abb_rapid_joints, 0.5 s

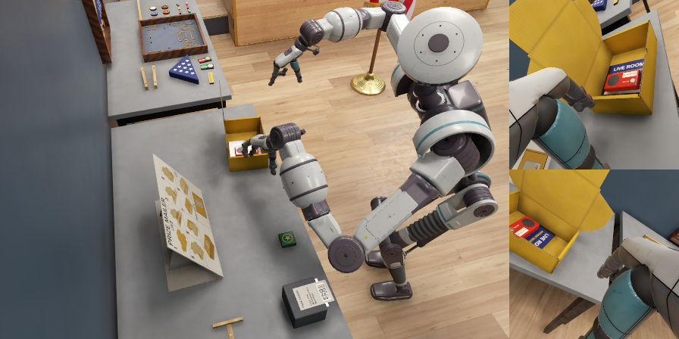R joints 65 91 -28 124 78 -60 28, 611 -436 205, 0 1 -100, 99 17 0, 83, tips 21 -14 152, 22 124 154, 8 54 93. L joints 82 32 -44 116 50 -86 14, 711 27 139, 9 3 -100, -72 69 -4, 115, tips 21 11 153, 30 -122 156, 6 -127 155. Torso joints 378. Base. Camera 674 1176 1303, 4 -69 -72, -100 -3 -2
T_ROB_R: MoveAbsJ [64.7,91.2,-27.6,123.9,78.2,-60.3,27.5], vmax, fine, tool0;
T_ROB_R: g_MoveTo 82.6;
T_ROB_R: Set_thumb [21.1,-13.9,151.6];
T_ROB_R: Set_index [21.9,124.0,154.5];
T_ROB_R: Set_middle [8.4,54.3,92.9];
T_ROB_L: MoveAbsJ [82.0,31.8,-43.6,116.1,50.1,-85.8,14.4], vmax, fine, tool0;
T_ROB_L: g_MoveTo 115.4;
T_ROB_L: Set_thumb [21.2,11.3,152.6];
T_ROB_L: Set_index [29.9,-121.6,156.0];
T_ROB_L: Set_middle [5.7,-127.4,154.6];
Set_torso [378.3];
Set_base [0.0,0.0,0.0];

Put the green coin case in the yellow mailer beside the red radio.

T_ROB_R: MoveAbsJ [64.8,91.0,-27.5,123.9,78.0,-60.7,27.5], vmax, fine, tool0;
T_ROB_R: g_MoveTo 82.8;
T_ROB_R: Set_index [21.7,129.3,152.4];
T_ROB_R: Set_middle [8.1,54.7,93.7];
T_ROB_L: MoveAbsJ [71.9,45.8,-34.6,129.7,42.5,-94.0,39.8], vmax, fine, tool0;
T_ROB_L: g_MoveTo 115.0;
T_ROB_L: Set_thumb [21.2,10.9,152.3];
T_ROB_L: Set_index [30.1,-126.8,154.2];
T_ROB_L: Set_middle [5.7,-127.1,154.0];
Set_base [0.0,0.3,0.0];
